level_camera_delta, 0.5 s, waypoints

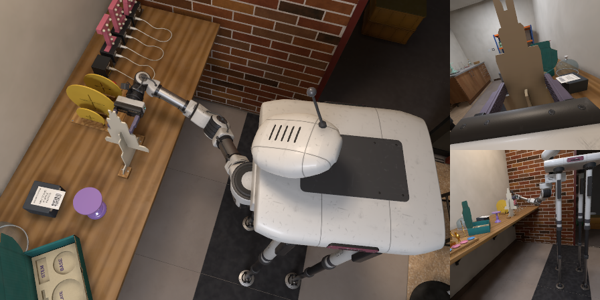R -345 1236 676, -27 0 -96, -96 0 27, 77. Base. Camera 2317, 4 90 43, 100 -5 0

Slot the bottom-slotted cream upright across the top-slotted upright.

R500550500500500500490 B500500500
